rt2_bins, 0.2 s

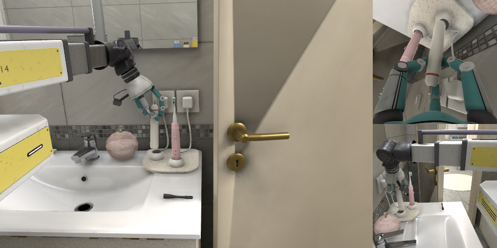R 312 574 172, 48 7 -87, -3 100 6, 16, tips 0 -19 146, 16 10 146, -8 6 142. Camera 475 -364 432, -6 95 -30, 100 6 -3

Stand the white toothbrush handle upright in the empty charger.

0 128 128 128 128 128 128 253 128 127 129 129 128 130 128 129 128
